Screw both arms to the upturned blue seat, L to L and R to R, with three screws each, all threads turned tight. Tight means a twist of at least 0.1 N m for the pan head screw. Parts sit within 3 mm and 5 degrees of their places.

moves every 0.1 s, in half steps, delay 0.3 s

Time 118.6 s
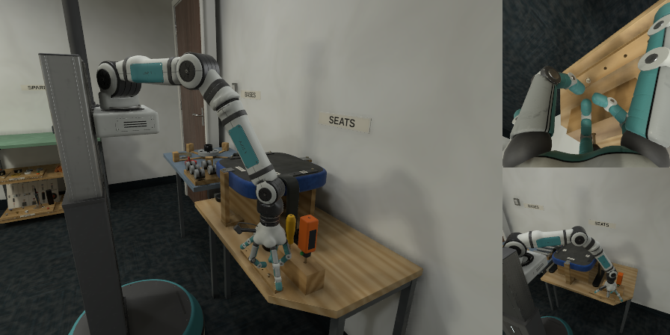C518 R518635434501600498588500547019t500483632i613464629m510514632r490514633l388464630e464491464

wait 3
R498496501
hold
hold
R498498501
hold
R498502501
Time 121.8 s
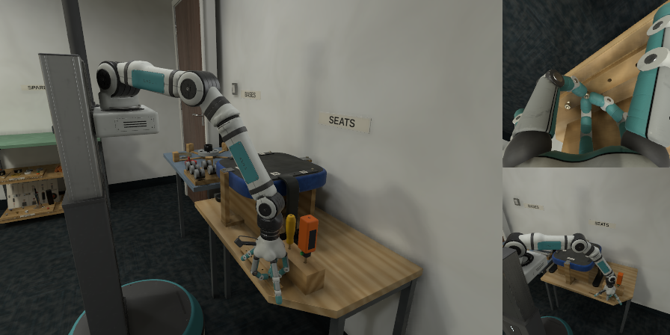C518 R518647434501600498588500547007t500488632i612464630m507509632r493509632l389464631e464502464

Ri494502505l506502504
Ri494502504l506502504
Ri494502504l506502504
R498496501l507502504
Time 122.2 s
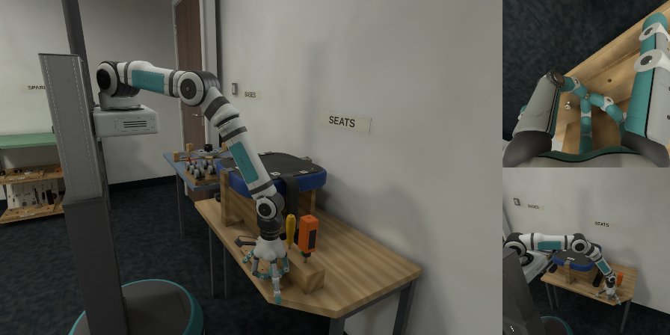C518 R518647434501600498588500547006t500489632i604466637m507510632r493508632l397467637e464502464

R498490501i495501503l507502504
R499486498
R499482498i497501502m498495497r503497498l505502502
R497476499
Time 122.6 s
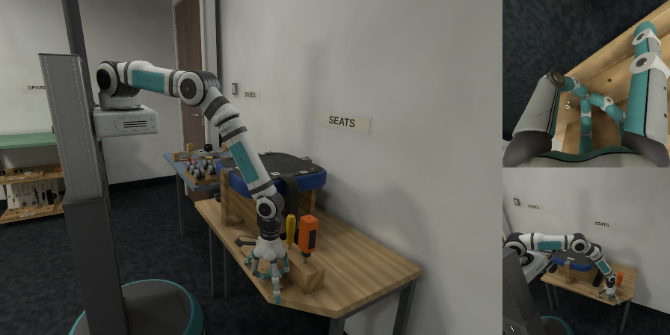C518 R518646434501600498588500547006t500489632i598468641m506510632r493508632l405469642e464502464

R497464499
R494446499501500502500
R490420495504500502500
R486394493507500503500
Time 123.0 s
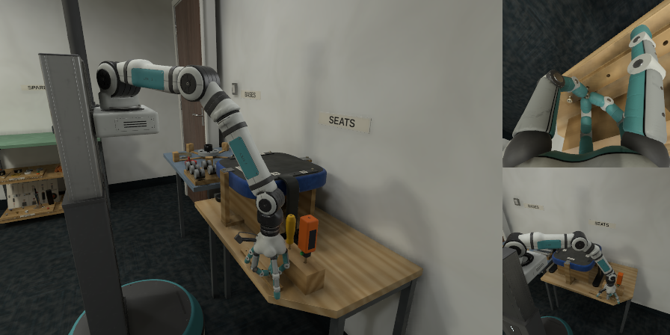C518 R518641434501600498588500547006t500489632i594469643m507510633r494508632l411471645e464496464

R484374494507500503500
R489362498505500504500
R494358499
R498360504
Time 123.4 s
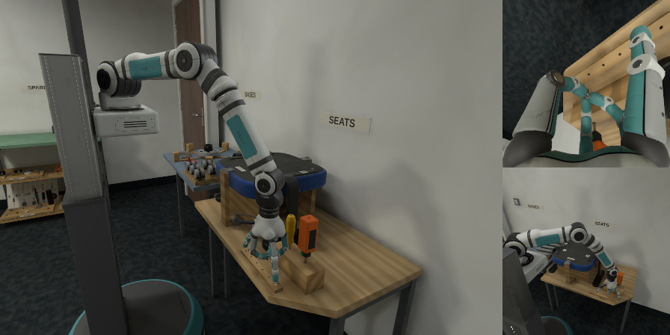C518 R516624433500600501588499547006t500489632i594469643m507509633r494508633l411471645e462483463

R500364507
R507380522m496495496
R513404542
R523434568
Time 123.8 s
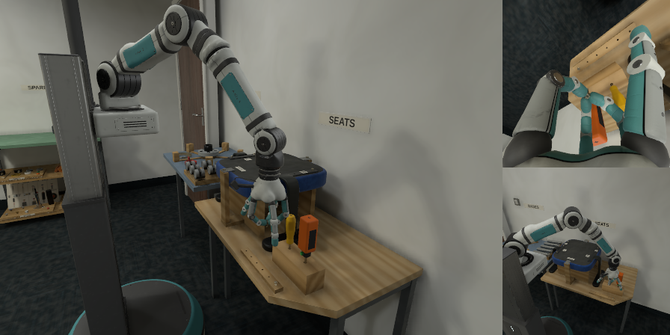C518 R515591433499600502588500547006t500489632i594469643m507509633r494508633l411471645e454455467

R535460594
R543480613
R546492625
R546498630
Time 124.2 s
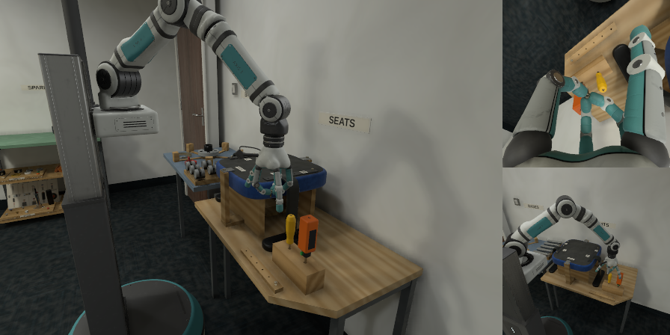C518 R521576447499600502588500547006t500489632i594469643m507510633r494508633l411471645e452445476

R546500630t500504497r504498497
R546500630
R546500630
R547500627
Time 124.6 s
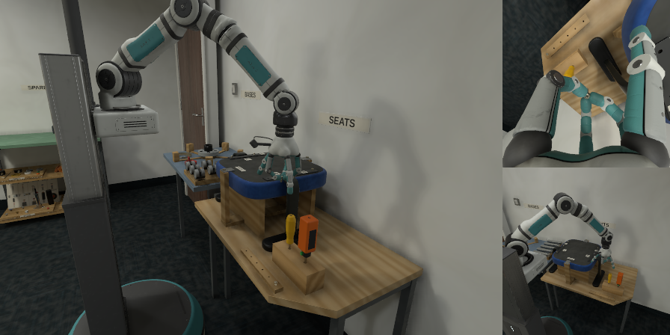C518 R532575474498600502588501547006t500489632i594469643m507510633r494508633l411471645e457446490

R546500625
R541506610
R530514586
R520520556
